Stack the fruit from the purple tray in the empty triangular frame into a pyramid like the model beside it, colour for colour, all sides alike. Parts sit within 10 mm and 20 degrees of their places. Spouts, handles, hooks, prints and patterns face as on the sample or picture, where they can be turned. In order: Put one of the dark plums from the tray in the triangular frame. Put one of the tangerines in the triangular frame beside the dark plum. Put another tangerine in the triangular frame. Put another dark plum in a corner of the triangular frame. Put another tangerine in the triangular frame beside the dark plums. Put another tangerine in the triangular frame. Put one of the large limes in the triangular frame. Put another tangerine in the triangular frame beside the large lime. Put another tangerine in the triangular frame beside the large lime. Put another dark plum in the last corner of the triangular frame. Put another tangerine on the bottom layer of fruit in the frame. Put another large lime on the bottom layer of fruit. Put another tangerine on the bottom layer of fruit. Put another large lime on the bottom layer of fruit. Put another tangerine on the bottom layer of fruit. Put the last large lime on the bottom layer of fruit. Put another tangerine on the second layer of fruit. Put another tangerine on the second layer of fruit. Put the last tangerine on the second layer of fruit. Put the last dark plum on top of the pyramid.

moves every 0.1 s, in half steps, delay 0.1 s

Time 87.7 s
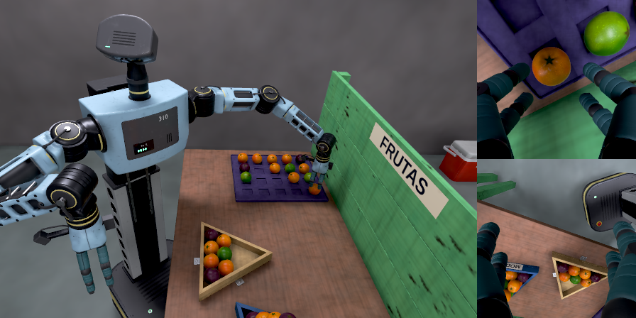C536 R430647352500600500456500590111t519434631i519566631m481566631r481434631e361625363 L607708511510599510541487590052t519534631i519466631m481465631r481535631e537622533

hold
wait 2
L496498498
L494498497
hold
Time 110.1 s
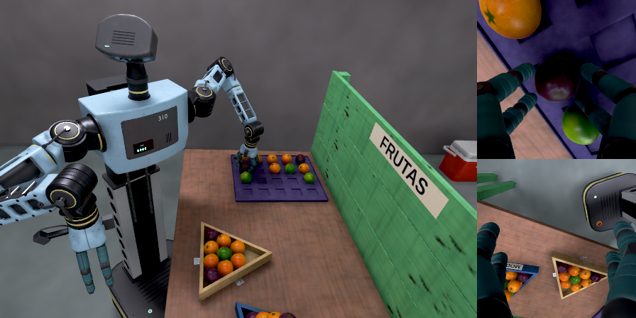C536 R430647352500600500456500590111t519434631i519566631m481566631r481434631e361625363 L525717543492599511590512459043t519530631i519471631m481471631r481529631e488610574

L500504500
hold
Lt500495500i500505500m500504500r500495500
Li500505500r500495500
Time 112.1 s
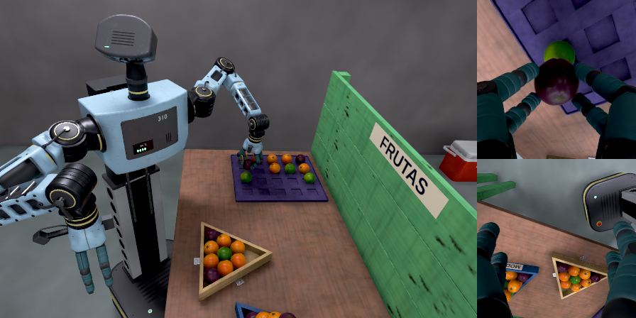C536 R430647352500600500456500590111t519434631i519566631m481566631r481434631e362625363 L528696517491599507590511458033t519525631i519475631m481474631r481525631e494612572

L506494370490502503500
L506496370490502503500
L504496370490502501500
L504496370490500501500
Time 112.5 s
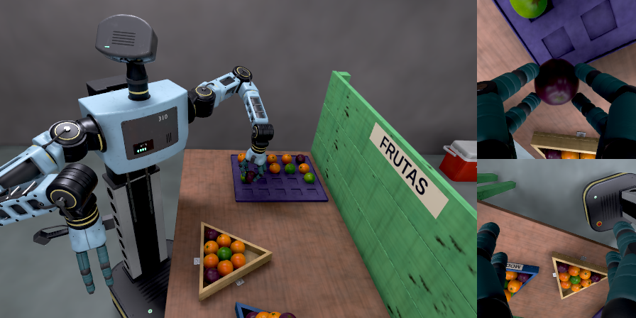C536 R430647352500600500456500590111t519434631i519566631m481566631r481434631e361625363 L529695491489599502589511457033t519525631i519475631m481474631r481525631e514617562

L502496370490500501500
L502496370490500503500
L500498369490500503500
L500498369490500501500e568512394
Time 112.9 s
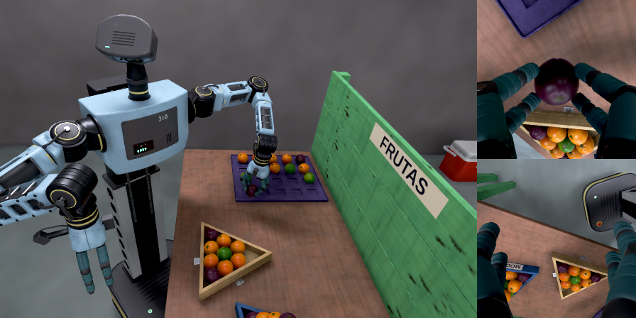C536 R430647352500600500456500590111t519434631i519566631m481566631r481434631e361625363 L530695468487599497589510456033t519525631i519475631m481474631r481525631e530621546

L498498369490500501500
L498496371490500501500
L498498371490500501500
L498500371488500501500
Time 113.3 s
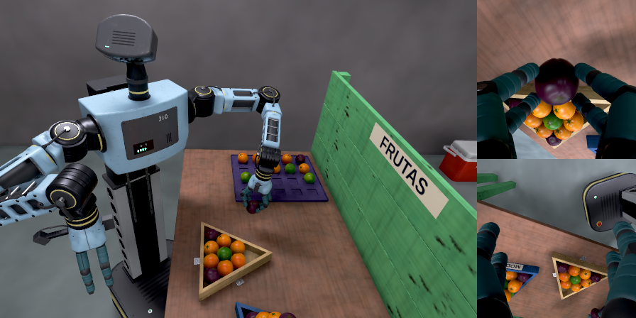C536 R430647352500600500456500590111t519434631i519566631m481566631r481434631e361624363 L530695447486599492589509455033t519525631i519475631m481474631r481525631e540623526

L496508371490500501500
L496514371490500501500
L495532381492500501500
L496556397
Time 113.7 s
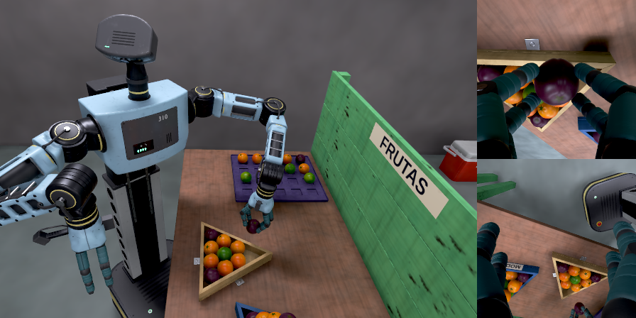C536 R430647352500600500456500590111t519434631i519566631m481566631r481434631e361624363 L529699422484598488589509455033t519525631i519475631m481474631r481525631e542626506

L497572429
L500576462496500498500e488528453
L501568488
L502552502
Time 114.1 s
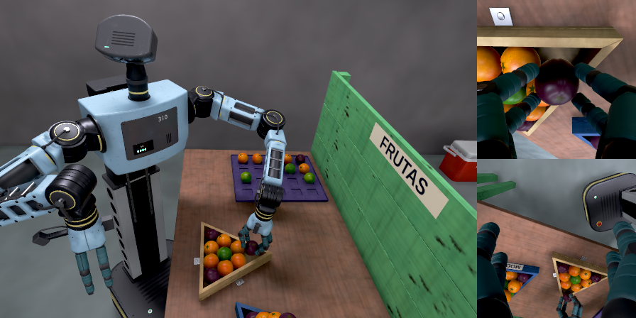C536 R430648352500600500456500590111t519434631i519566631m481566631r481434631e361625363 L528710414485598487589508454033t519525631i519475631m481474631r481525631e540632495

L502534504
hold
hold
hold
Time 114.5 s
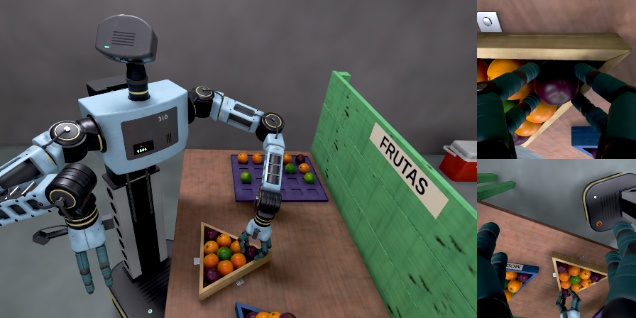C536 R430647352500600500456500590111t519434631i519566631m481566631r481434631e361625363 L529714414485598486589507454033t519525631i519475631m481474631r481525630e539633494

L500498502
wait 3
L500500502t500497499i500505499m500505499r500496499
Lt500499500i500501500m500501500r500499500
Lt500502500i500498500m500498500r500502500
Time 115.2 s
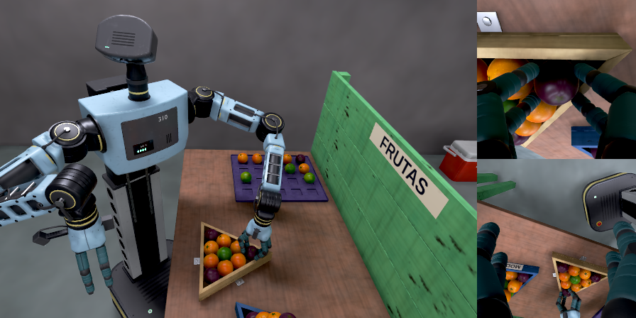C536 R430647352500600500456500590111t519434631i519566631m481566631r481434631e361625363 L529714414485598486589507454034t519525631i519475631m481474631r481525631e539633494

Lt500504500i500496500m500496500r500504500
hold
hold
Lt500501500r500503500
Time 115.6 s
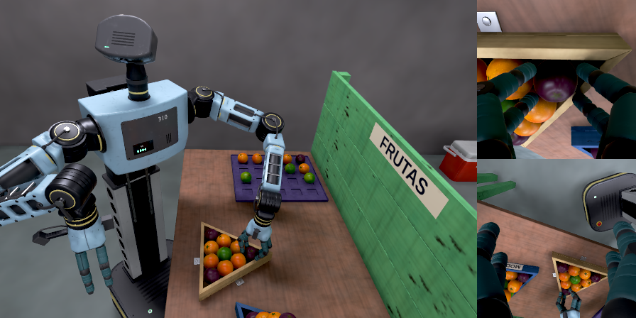C536 R430647352500600500456500590111t519434631i519566631m481566631r481434631e361625363 L529714414485598486589507454041t519528631i519471631m481470631r481527630e539633494

Lr500503500
L500492504r500503501
L503474508r500503501
L508452519t500501500r500501500
L518432542500498500500
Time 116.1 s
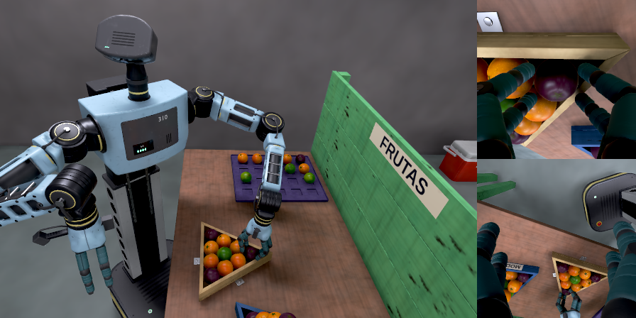C536 R430648352500600500456500590111t519434631i519566631m481566631r481434631e361625363 L529712415485598486589507454042t519529631i519470631m481470631r481530631e540632496

L526426569502496500500t500505500i500495500m500495500r500504500
L531436597504492500500t500505500
L531454615506488499500
L532470626506484499500r500502500
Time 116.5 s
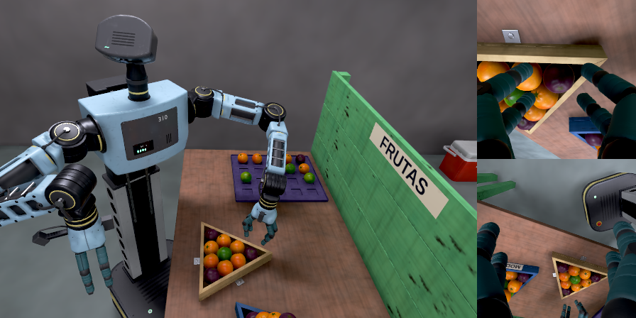C536 R430647352500600500456500590111t519434631i519566631m481566631r481434631e361625363 L534700427486598486590507458050t519533631i519467631m481466631r481533631e542626512

L532482630508482499500
L532492632508482499500
L532496634508482499500
L532498634508484497500
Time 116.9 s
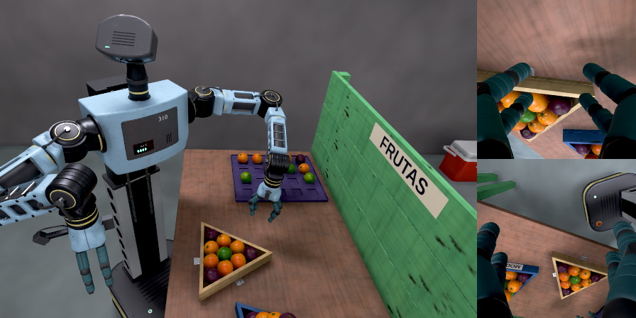C536 R430647352500600500456500590111t519434631i519566631m481566631r481434631e361625363 L540697453489599489595507469052t519534631i519466631m481465631r481534631e537623533

L532498634508484497500
L532500634508482497500
L532500634508482497500
L530500633508482497500
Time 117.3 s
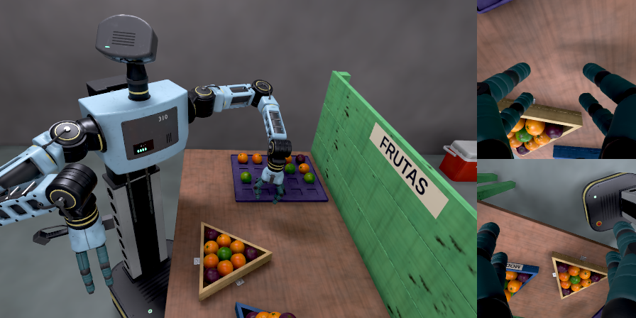C536 R430647352500600500456500590111t519434631i519566631m481566631r481434631e361625363 L546696476493599492598506480052t519534631i519466631m481465631r481534631e527620550

L530498633508482497500e431486572
L530498633506482497500e430490566
L532498632506482497500e428492558
L532498632506482497500e433490546
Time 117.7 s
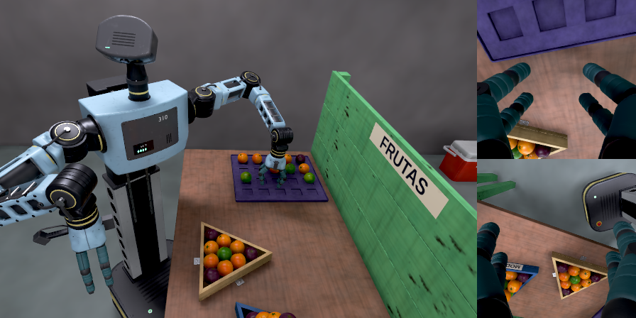C536 R430647352500600500456500590111t519434631i519566631m481566631r481434631e362625363 L551696497495600494599504489052t519534631i519466631m481465631r481534631e514617563

L530500631506482497500e436492540
L530502631506482497500
L530504629507482495500
L530510629507484495500
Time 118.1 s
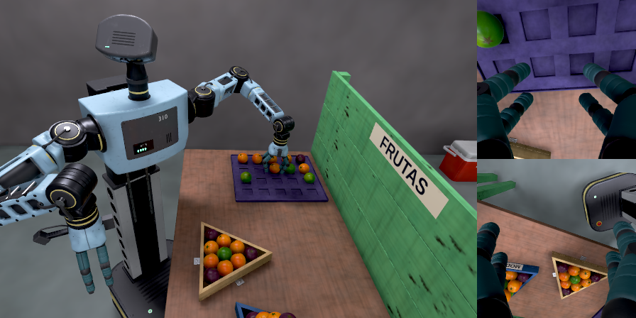C536 R430647352500600500456500590111t519434631i519566631m481566631r481434631e361625363 L557696520497600497600503501052t519534631i519466631m481465631r481534631e503616569

L530520625507486495500
L527536617504490496500e481502508
L521548594e498512502
L512554559502498498500
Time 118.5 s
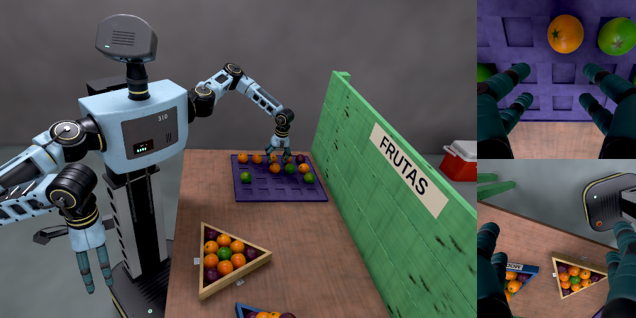C536 R430647352500600500456500590111t519434631i519566631m481566631r481434631e361625363 L563701542500600499600501509052t519534631i519466631m481465631r481534631e499616571

L505546529
L501528508
hold
hold
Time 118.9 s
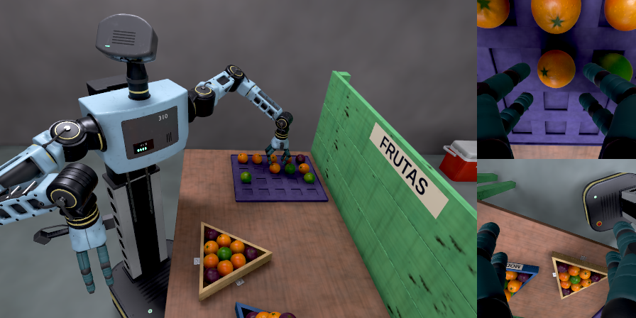C536 R430647352500600500456500590111t519434631i519566631m481566631r481434631e361624363 L564708547500600500600500509052t519534631i519466631m481465631r481534631e501617570

hold
hold
hold
hold
L496498498
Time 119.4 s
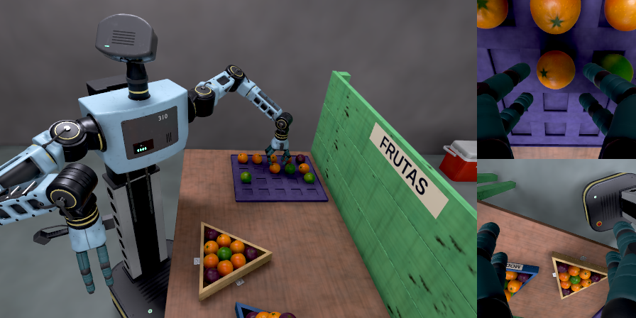C536 R430647352500600500456500590111t519434631i519566631m481566631r481434631e361625363 L564709547500600500600500509052t519534631i519466631m481465631r481534631e501617570

hold
hold
L498500500
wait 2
L498512502
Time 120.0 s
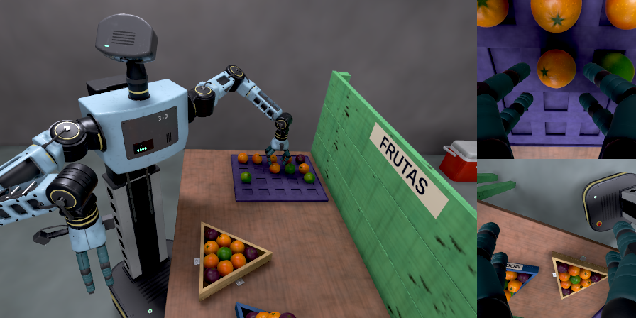C536 R430647352500600500456500590111t519434631i519566631m481566631r481434631e361625363 L564709547500600500600500509052t519534631i519466631m481465631r481534631e501617570

L498526502t500497500i500503500m500504500r500497500
L498536502i500505500m500505500r500495500
L498538502i500503500m500503500r500497500
L498532502t500497500i500505500m500505500r500495500
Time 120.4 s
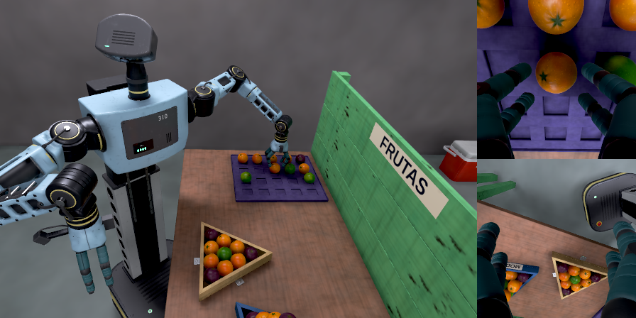C536 R430647352500600500456500590111t519434631i519566631m481566631r481434631e361624363 L564714547500600500600500509046t519532631i519469631m481469631r481531631e504617569

L498526502t500499500i500501500m500501500r500500501
L498514502i500499500r500501500
Lm500499500r500501500
L498500502i500499500
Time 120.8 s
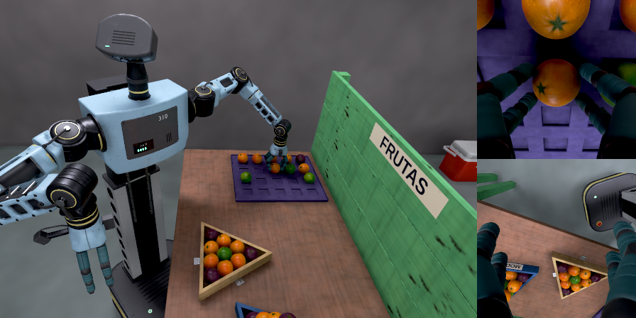C536 R430647352500600500456500590111t519434631i519566631m481566631r481434631e361624363 L564718547500600500600500509044t519531631i519470631m481470631r481531631e505618568

Lt500495500i500505500m500505500r500495500
Li500505500
Lt500495500i500505500m500505500r500495500
Lt500495500i500505500m500499500r500500499
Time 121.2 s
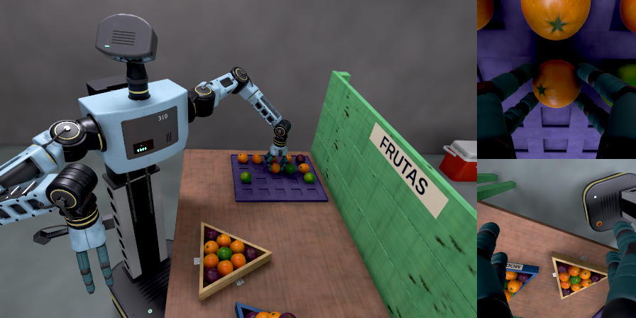C536 R430647352500600500456500590111t519434631i519566631m481566631r481434631e361624363 L564718547500600500600500509036t519526631i519473631m481472631r481528631e505618568

Lt499500500i500501500m500502500r500498500
Lt500497499i500506498m500508498r500493498
L498494500t500496499i500507498m500510498r500491498
L498476500m500508498
L496450498r500493499e471496513
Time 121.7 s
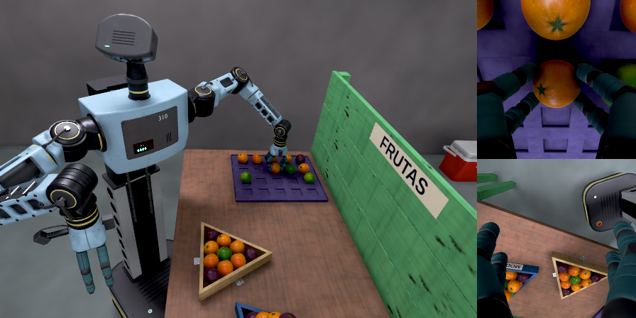C536 R430647352500600500456500590111t519434631i519566631m481566631r481434631e361625363 L564717547500600500600500509034t519526631i519475631m481474631r481527631e505617568

L490422481
L480406460t500496499i500507499m500508498r500492499
L466410433t500495499i500508498m500509498r500491498
L458428410i500509498m500510498r500490498e483490506
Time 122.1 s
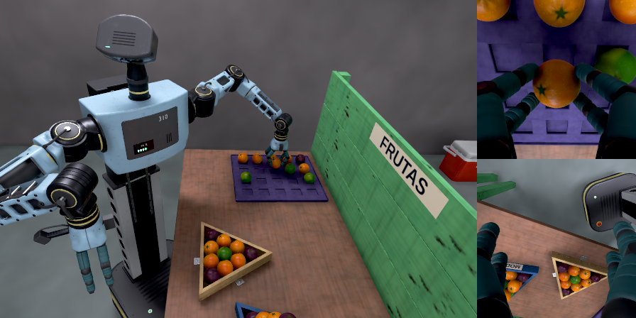C536 R430647352500600500456500590111t519434631i519566631m481566631r481434631e362625363 L562704543500600500600499509034t519525631i519475631m481474631r481526631e498615571

L452448393t500494499e500496500
L449462385e510502497
L445474380
L443482380
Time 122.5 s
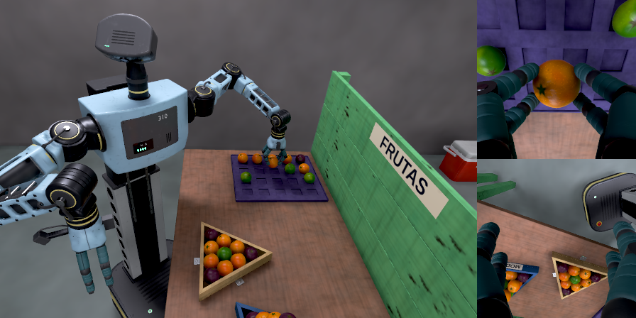C536 R430647352500600500456500590111t519434631i519566631m481566631r481434631e362625363 L554695524501600501600499509033t519525631i519475631m481474631r481526631e499614571

L443486378498502502500
L443488380
L443490380
L443490380
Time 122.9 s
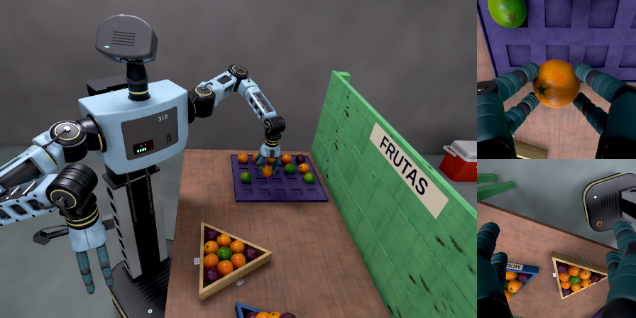C536 R430647352500600500456500590111t519434631i519566631m481566631r481434631e362625363 L543692500500600501600500509033t519525631i519475631m481474631r481526631e510615565

L443488378
L445488378
L445488380498502500500
L445488380
